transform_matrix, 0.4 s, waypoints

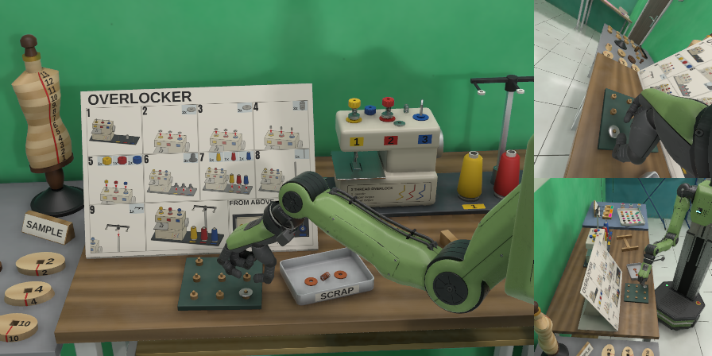R 622 -70 45, 0 0 -100, 97 24 0, 12, tips 17 28 106, 17 66 108, 7 44 74, -10 41 66. Base. Camera -72 757 856, 54 -69 -48, -80 -60 -3
matrix: -0.239 0.971 -0.002 0.622 0.971 0.239 0.000 -0.070 0.000 -0.002 -1.000 0.045; gripper: 0.012; thumb: 0.017 0.028 0.106; index: 0.017 0.066 0.108; middle: 0.007 0.044 0.074; ring: -0.010 0.041 0.066
base: 0.000 0.000 0.000

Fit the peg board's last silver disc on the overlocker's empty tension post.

matrix: -0.250 0.968 -0.001 0.624 0.968 0.250 -0.001 -0.065 -0.001 -0.002 -1.000 0.039; gripper: 0.013; thumb: 0.017 0.027 0.106; index: 0.017 0.067 0.108; middle: 0.007 0.044 0.075
